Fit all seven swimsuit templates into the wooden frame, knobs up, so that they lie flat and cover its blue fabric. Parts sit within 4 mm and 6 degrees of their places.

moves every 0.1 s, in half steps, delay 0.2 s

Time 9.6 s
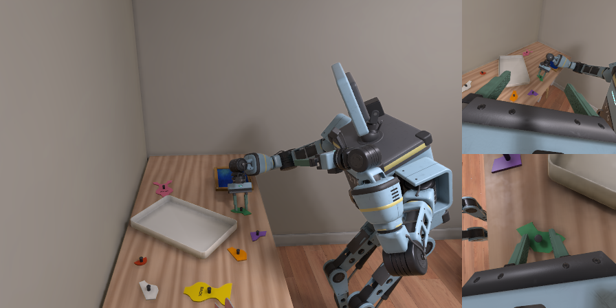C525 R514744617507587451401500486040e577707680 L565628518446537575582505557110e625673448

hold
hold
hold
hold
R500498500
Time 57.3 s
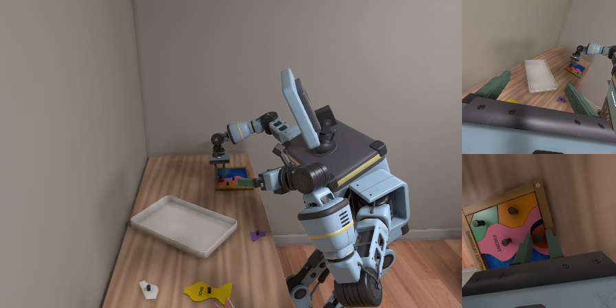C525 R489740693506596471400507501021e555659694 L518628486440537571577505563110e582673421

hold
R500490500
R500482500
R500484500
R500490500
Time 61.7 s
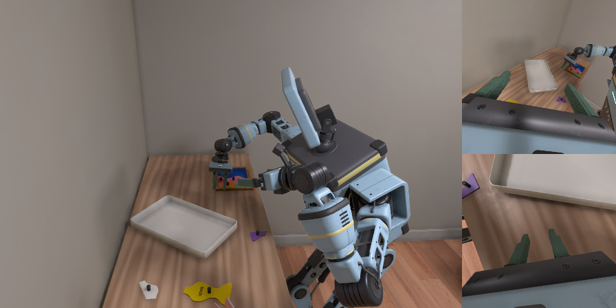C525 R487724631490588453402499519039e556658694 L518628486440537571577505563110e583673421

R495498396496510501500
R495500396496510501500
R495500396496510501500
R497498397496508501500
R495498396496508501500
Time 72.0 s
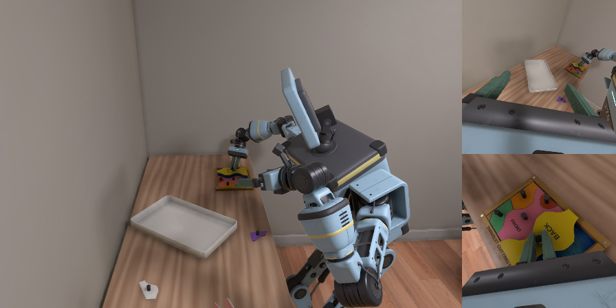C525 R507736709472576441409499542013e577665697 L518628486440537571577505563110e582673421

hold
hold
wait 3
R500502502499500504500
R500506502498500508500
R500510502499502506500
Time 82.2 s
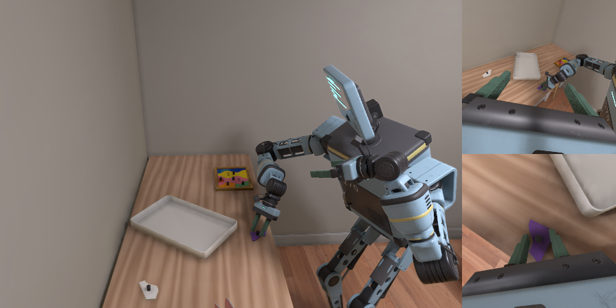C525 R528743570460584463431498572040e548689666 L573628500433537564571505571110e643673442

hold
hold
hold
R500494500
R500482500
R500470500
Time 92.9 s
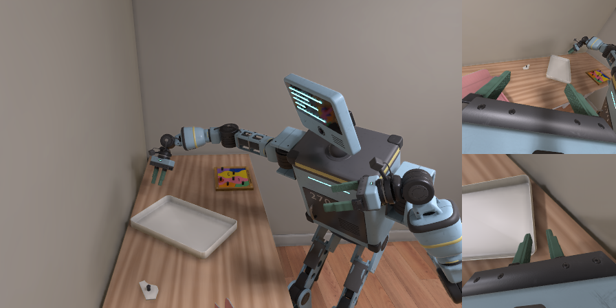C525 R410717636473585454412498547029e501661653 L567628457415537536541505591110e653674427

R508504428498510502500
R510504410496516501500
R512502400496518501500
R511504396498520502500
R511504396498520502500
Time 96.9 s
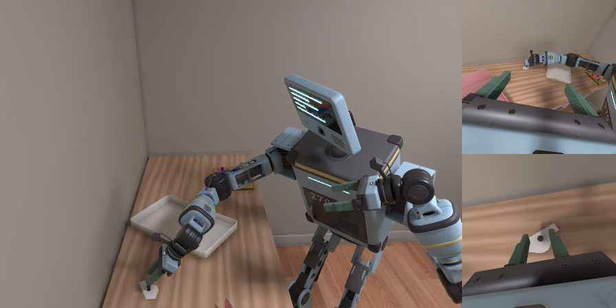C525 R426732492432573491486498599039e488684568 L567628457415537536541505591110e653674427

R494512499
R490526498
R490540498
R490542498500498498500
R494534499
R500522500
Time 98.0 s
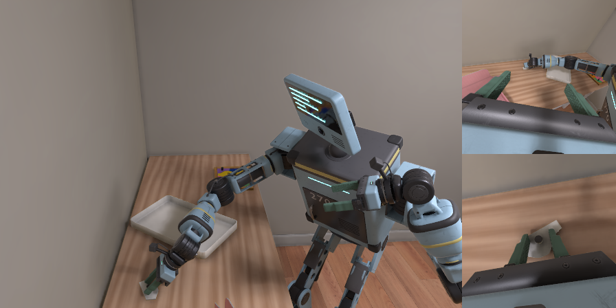C525 R424742491433573491485498599039e491688565 L567628457415537536541505591110e653674427

hold
hold
hold
hold
hold
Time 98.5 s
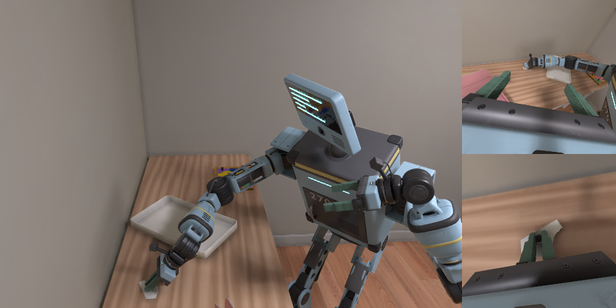C525 R424742491433573490485499599012e491688566 L567628457415537536541505591110e653674427

R498490500
R498476500
R500462500e490476506
R502458500
R500464500
R500478500
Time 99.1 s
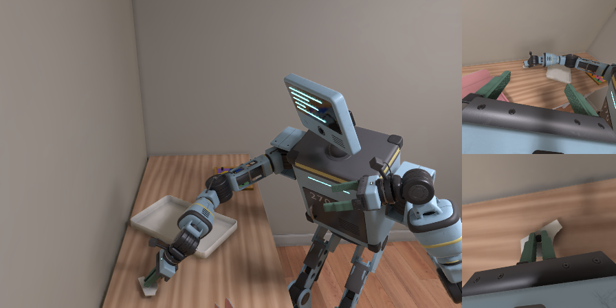C525 R424736491432573490485499599011e489685567 L567628457415537536541505591110e653674427

R500488500
hold
hold
hold
R505488515500504500500
R510474535502510500500
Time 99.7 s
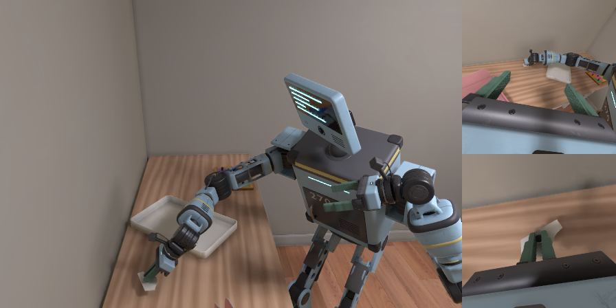C525 R424732491433573490485499599011e488683567 L567628457415537536541505591110e653674427

R517462559502516500500
R525460578500520500500
R530472593500522500500
R534488602500524500500
R535498606500526500500
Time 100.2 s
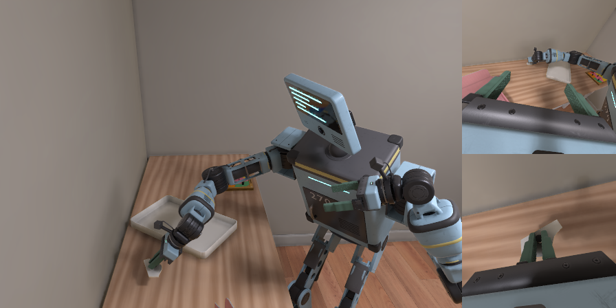C525 R428724503432573498496499600011e484681578 L567628457415537536541505591110e653674427

R535502606502526498500
R535502606502526498500
R538502605500526498500e502492572
R538502605500526500500e504488573
R537502607500526500500
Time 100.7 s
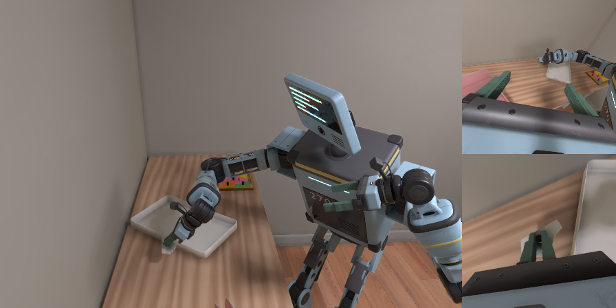C525 R437722532433573513519499598011e482681600 L567628457415537537541505591110e653674427

R537504607500526498500
R537502607502526498500
R538502605502526498500
R540502605500526498500
R540502605500526500500
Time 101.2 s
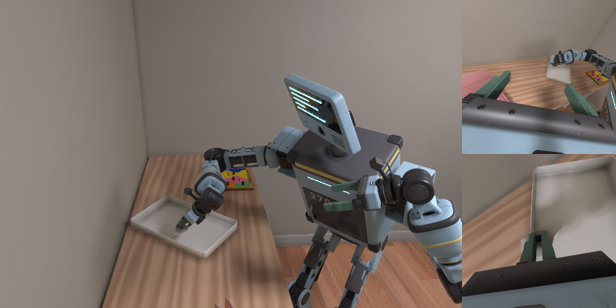C525 R448722560437573528541500591011e484678621 L567628457415537536541505591110e653674427

R540502605500526500500
R538502605500526498500
R538500605500526498500
R538500603502526498500
R540502602502526500500
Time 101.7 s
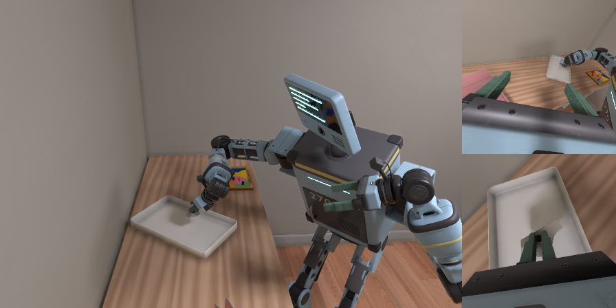C525 R458723590446573542562500579011e492670641 L567628457415537536541505591110e653674427

R540502603500526500500
R539500601500524498500e558448558
R540500602500524498500e562448551
R540502602500526500500e565444548
R540500602500526500500e569444540
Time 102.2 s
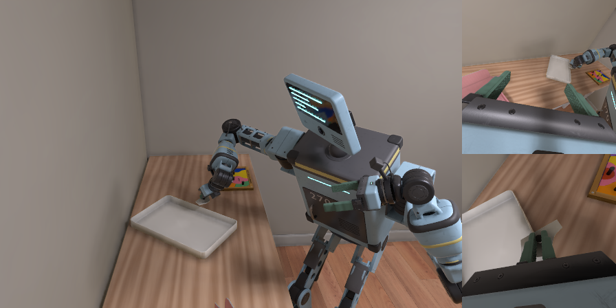C525 R469723618458573554579500562011e506656658 L567628457415537536541505591110e653674427

R539500601500524500500e569448532
R539500601500524500500e568450526
R539500601500526500500e567454521
R541500600500526500500e566460517
R541500600500524500500e565464513
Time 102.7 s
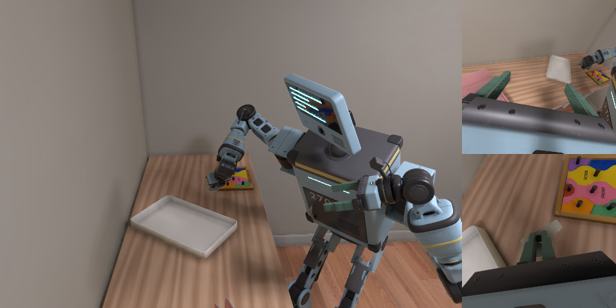C525 R480723647471573562591501542011e524641669 L567628457415537536541505591110e653673427

R539500599500524500500e559468509
R539500599500524500500e552474504
R539500599500524500500e551478503
R539500599500526498500e546484504
R539500599500526500500
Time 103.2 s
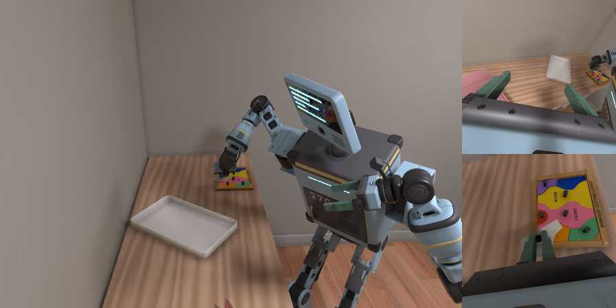C525 R491723675487573567598501519011e542631673 L567628457415537536541505591110e653674427

R539500599502524500500
R539500599502524500500
R539500599500524500500
R539500599500524500500e521508505
R538504595500524500500e515516507
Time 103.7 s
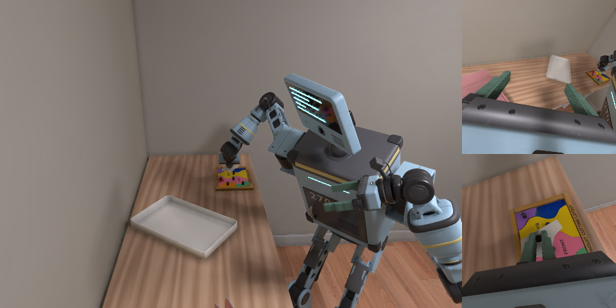C525 R502723703503572569600501495011e552628673 L567628457415537536541505591110e653674427

R530528575500520500500e497528512
R521548554502514500500e482540514
R508548527502508500500
R503534507
R500520498
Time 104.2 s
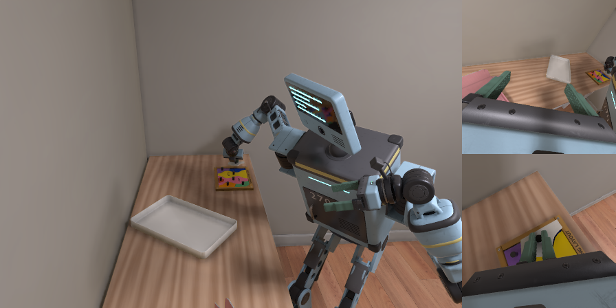C525 R511729725517573567597501475011e553634676 L567628457415537536541505591110e653673427

R500510498
R498504500
hold
hold
hold
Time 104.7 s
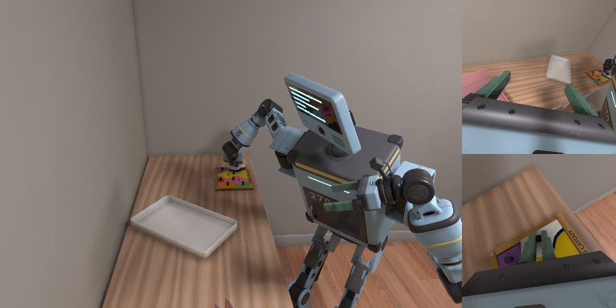C525 R512734726517572567597501474011e551637677 L567628457415537536541505591110e653673427

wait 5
R504508499
R509516498
R506516499498500500500
R502512500
R500510500
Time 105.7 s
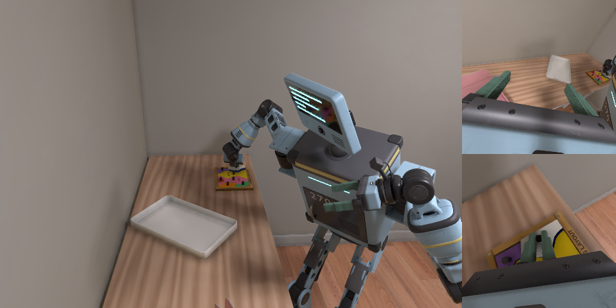C525 R513736726517572567597501474011e551638677 L567628457415537536541505591110e653673427

R500510498
R500508498
R498506500500500500518
hold
hold
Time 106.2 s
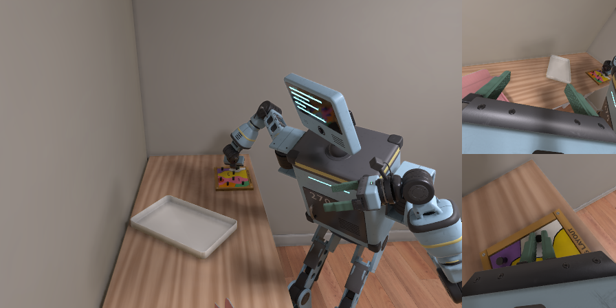C525 R513739726518573566597500474011e550639677 L567628457415537536541505591110e653673427

hold
hold
hold
R500482500
R500462500500500500540
R494440499e522468493
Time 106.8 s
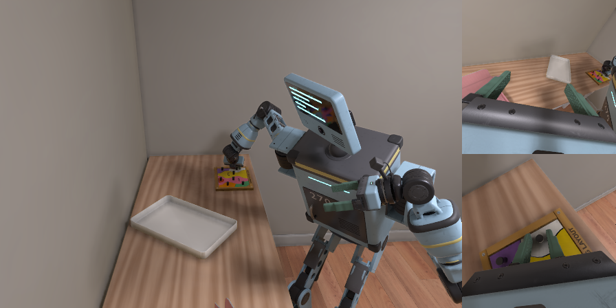C525 R513739726518573566597500474029e549640677 L567628457415537536541505591110e653673427

R484422498e523460489
R468416497e509460486
R456420494e497466487
R450426493e488474489
R450436493e484482490
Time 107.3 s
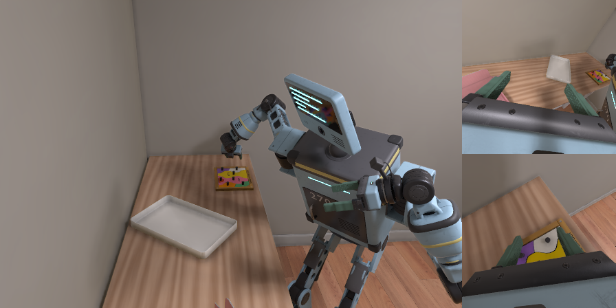C525 R507719725517573566597501474069e554630675 L567628457415537536541505591110e653674427

R460452495
R474470498
R488486499
R496496499
hold
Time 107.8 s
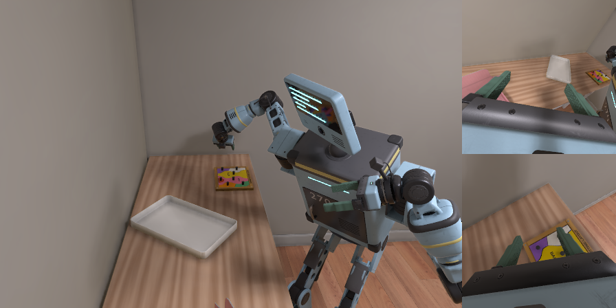C525 R497706724517573566596501474069e551626672 L567628457415537536541505591110e653674427

hold
hold
hold
hold
hold
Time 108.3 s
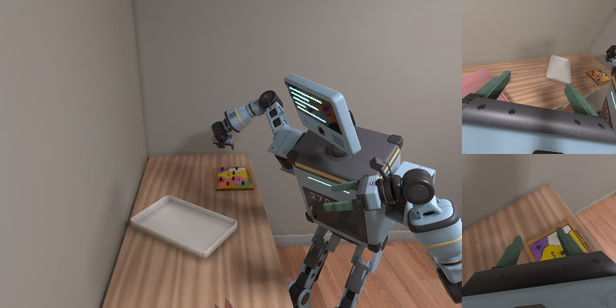C525 R497705724517573566596501474069e550625672 L567628457415537536541505591110e653674427

hold
hold
hold
hold
hold
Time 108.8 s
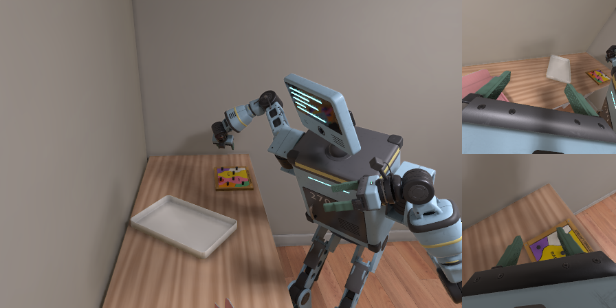C525 R497705724517573566596501474069e550625672 L567628457415537536541505591110e653674427

done
